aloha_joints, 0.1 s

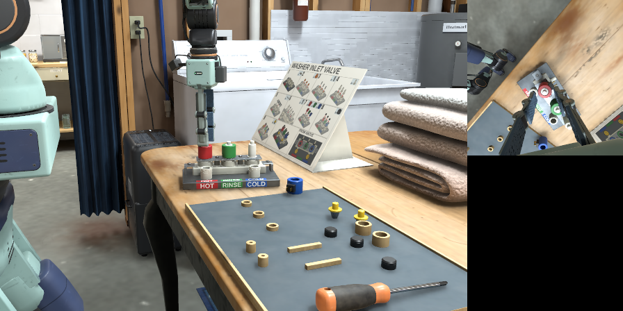R joints -10 46 38 102 141 -46 98, 422 314 877, 1 0 -100, 50 87 1, 43. Torso joints 374. Camera 160 -765 1112, 28 93 -25, 96 -29 0
[-0.183, 0.796, 0.667, 1.781, 2.468, -0.795, 1.710, 0.31, 0.374]

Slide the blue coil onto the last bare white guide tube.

[-0.102, 0.789, 0.721, 1.762, 2.460, -0.854, 1.520, 0.31, 0.374]
